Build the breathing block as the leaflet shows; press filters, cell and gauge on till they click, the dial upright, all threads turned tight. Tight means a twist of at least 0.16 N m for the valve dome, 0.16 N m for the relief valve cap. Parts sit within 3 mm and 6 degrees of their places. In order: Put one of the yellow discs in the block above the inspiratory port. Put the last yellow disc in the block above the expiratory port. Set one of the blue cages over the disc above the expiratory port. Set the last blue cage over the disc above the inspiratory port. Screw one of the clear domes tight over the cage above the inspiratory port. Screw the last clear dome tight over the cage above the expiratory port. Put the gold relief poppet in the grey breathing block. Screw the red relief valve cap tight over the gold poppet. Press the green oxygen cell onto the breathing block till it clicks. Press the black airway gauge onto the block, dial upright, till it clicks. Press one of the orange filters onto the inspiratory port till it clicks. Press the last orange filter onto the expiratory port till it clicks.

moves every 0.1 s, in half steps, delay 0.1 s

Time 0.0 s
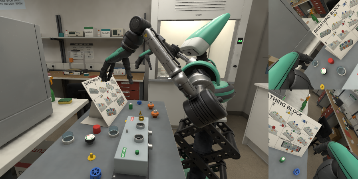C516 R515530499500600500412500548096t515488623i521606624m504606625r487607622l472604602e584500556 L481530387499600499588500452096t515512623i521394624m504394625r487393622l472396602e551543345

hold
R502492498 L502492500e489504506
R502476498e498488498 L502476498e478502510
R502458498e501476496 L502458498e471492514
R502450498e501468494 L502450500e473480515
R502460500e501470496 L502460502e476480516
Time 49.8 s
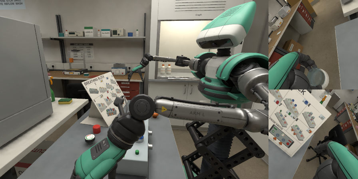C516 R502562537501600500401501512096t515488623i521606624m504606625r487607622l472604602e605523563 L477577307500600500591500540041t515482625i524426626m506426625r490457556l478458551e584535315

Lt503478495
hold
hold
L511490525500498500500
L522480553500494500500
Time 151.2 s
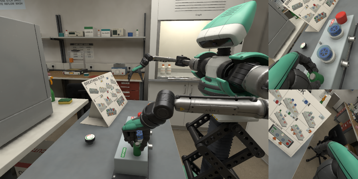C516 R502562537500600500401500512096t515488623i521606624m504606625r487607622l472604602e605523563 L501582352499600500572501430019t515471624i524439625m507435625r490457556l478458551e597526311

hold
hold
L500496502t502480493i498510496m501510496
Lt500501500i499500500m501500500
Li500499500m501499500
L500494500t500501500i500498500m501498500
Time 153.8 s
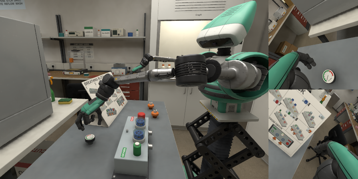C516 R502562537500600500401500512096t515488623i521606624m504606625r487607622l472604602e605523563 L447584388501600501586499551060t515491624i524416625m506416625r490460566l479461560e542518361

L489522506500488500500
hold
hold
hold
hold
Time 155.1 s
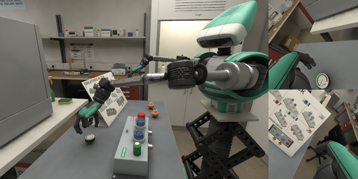C516 R502562537500600500401500512096t515488623i521606624m504606625r487607622l472604602e605523563 L444590390501600501580499560060t515491624i524416625m506416625r490460566l479461560e540522370

L502544500
L502540500
L502532500t500497500i500503500m500503500
L500522498t500494500i500505500m500505500
L500514500m500505500
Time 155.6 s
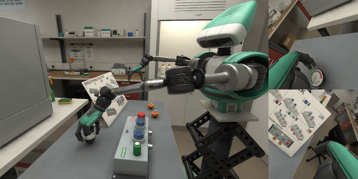C516 R502562537500600500401500512096t515488623i521606624m504606625r487607622l472604602e605523563 L444600390501600501580498560057t515490624i524418625m506417625r490460566l479461560e540527371

Lt500495500i500505500m500505500
Lt500496500i500505500m500505500
Lt500496500i500505500m500505500
Lt500496500i500505500m500505500
Lt500501500i500506500m501500500
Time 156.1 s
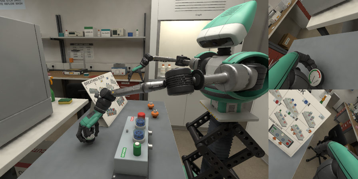C516 R502562537500600500401500512096t515488623i521606624m504606625r487607622l472604602e605523563 L444601390501600501580498560044t515484624i524425626m506424625r490460566l479461560e540529372

Lt500492499i499504499m500503499l500500499
Lt501483497i499506499m500507498r500500497l501500497
Lt502475495i498509498m499511497
Li499510498r500500497l501499497
Lt502476495i499513498m500513497r500500497l501500497
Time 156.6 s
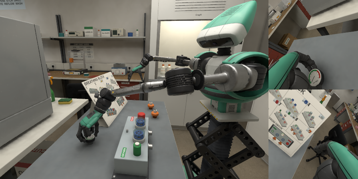C516 R502562537500600500401500512096t515488623i521606624m504606625r487607622l472604602e605523563 L444601390501600501580498560041t515482624i524426626m506425625r490460563l479461557e540529372

Ll500500498
L508488500500504500500i499512497r500500497l500500498
L519466498500512500500
L540444492500522500500r500499497l500499498e520440420
L570430488500534500500e539430389
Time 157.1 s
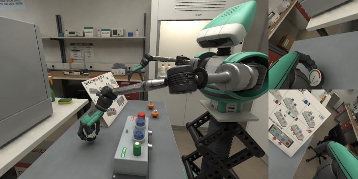C516 R502562537500600500401500512096t515488623i521606624m504606625r487607622l472604602e605523563 L447597390501600501583499556040t515482624i524427625m507426626r490460559l479460554e540526368

L597428487500540498500e558432377
L609422487500544498500t502476494m499512496r499499498l500499498e572446378
Re498502500 L613426488500546498500e582460388
L615432488501548496500e588476397
L606440491501546496500r500498499l500499500
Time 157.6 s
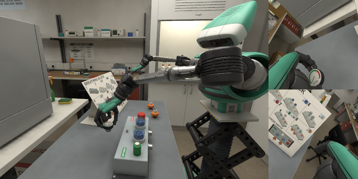C516 R502562537501600500401501512096t515488623i521606624m504606625r487607622l472604602e605523563 L471579387500600500597500523040t515482624i524427625m506426625r490458556l478459551e554512339

L596456491501544496500
L573484492500536498500
L544514495500524498500
L521528498500512498500
hold
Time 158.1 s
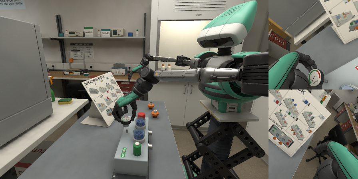C516 R503562536500600500401500512096t515488623i521606624m504606625r487607622l472604602e605523563 L489574385501600500600499494040t515482624i524427625m506426625r490457556l478458551e571513323

hold
hold
hold
hold
L500500500
L501502504498502500500
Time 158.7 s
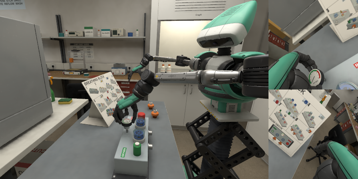C516 R502562537500600500401500512096t515488623i521606624m504606625r487607622l472604602e605523563 L489576385502600500600498493040t515482624i524427625m506426625r490457556l478458551e572514322

L503506507496502501500
L504508509
L503510505498500502500
L502512500
L500512498
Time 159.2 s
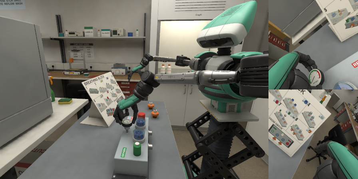C516 R502562537500600500401500512096t515488623i521606624m504606625r487607622l472604602e605523563 L490577386501600498600499492040t515482624i524427625m506426625r490457556l478458551e571514323

L500512500
L500510500
L500510500
L500510500
L502508500
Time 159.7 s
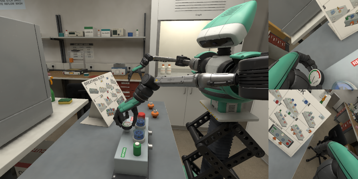C516 R502562537500600500401500512096t515488623i521606624m504606625r487607622l472604602e605523563 L490580386501600498600499492040t515482624i524427625m506426625r490457556l478458551e570515323

L502504500
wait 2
Lt501477495i498511498m500511497
Lt500489498i499505499m500505498
L500498500t500501500i501500500m499500500
Li500499500m500499500
Lt500501500i500498500m500499500
